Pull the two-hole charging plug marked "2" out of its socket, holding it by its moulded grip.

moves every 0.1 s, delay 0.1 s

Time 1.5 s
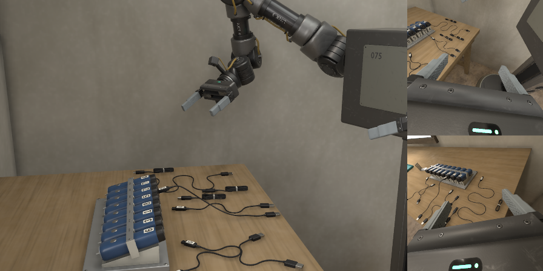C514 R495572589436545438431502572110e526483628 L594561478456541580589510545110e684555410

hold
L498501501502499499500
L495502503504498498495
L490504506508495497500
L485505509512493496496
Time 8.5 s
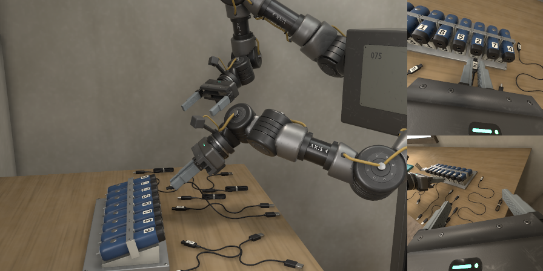C514 R495572589436545438431502572110e526483628 L482600510424564489485500599012e589584483

L502509499500500501500
L505520498499500503500
L508531497499500505500
L509534496499500506500
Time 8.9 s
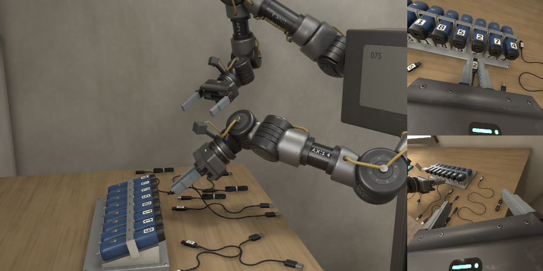C514 R495572589436545438431502572110e526483628 L483606510422562488485500599012e592586479

L507530497500500505500
L504521498
L501513499500501502500
L501510499
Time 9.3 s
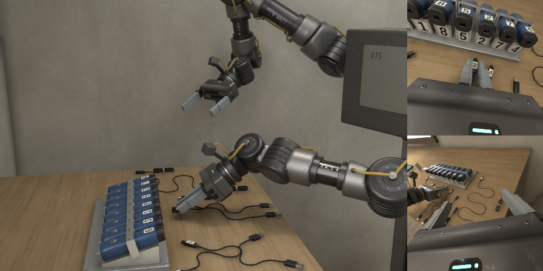C514 R495572589436545438431502572110e526483628 L485615509419558488486500599012e595589475

L501506500
hold
L500500500
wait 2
L500500500500499500516
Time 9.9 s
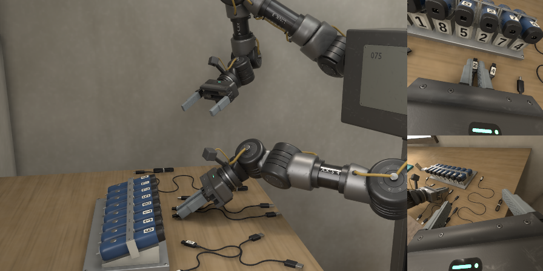C514 R495572589436545438431502572110e526483628 L485617509419557489486500599012e595590474

hold
hold
hold
hold
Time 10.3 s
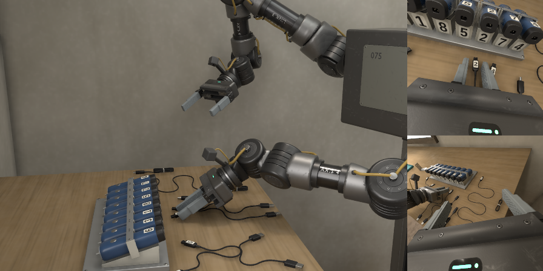C514 R495572589436545438431502572110e526483628 L485617509419557488485500599028e595590475

hold
L501494500
L504486501
L508475501500501499505e501502500
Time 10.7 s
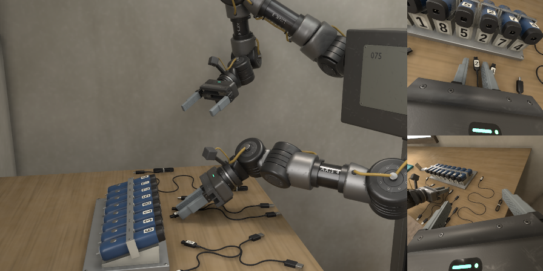C514 R495572589436545438431502572110e526483628 L485616509419557488485500599028e595590474

L512466502500500498500e502504503
L518459503501500496517
L524455505501500495500
L524459503501500494505
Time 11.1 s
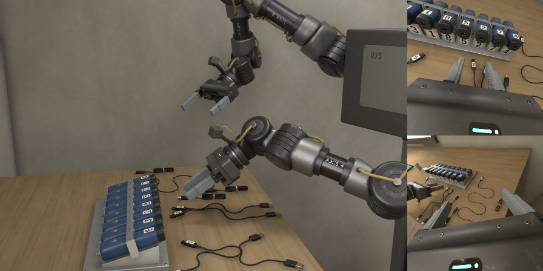C514 R495572589436545438431502572110e526483628 L491602510421560489486500599045e596591476

L519469503500500495500
L512482501
L506492501
hold
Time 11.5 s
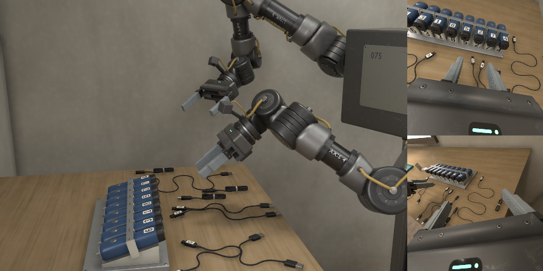C514 R495572589436545438431502572110e526483628 L497592511424564489486500599050e596595486

hold
hold
hold
hold
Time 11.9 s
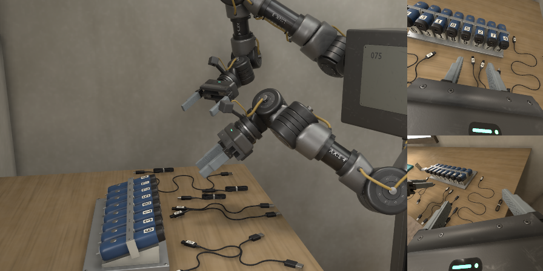C514 R495572589436545438431502572110e525483628 L498591511424564489486500599050e596595486

hold
hold
hold
hold
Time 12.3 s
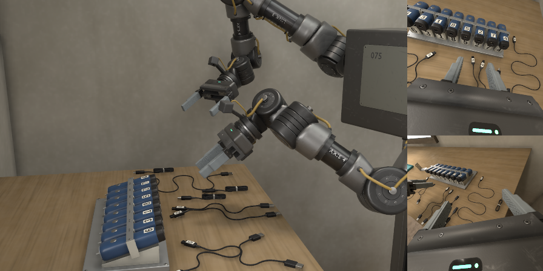C514 R495572589436545438431502572110e525483628 L498591511424564489486500599050e596595486

done
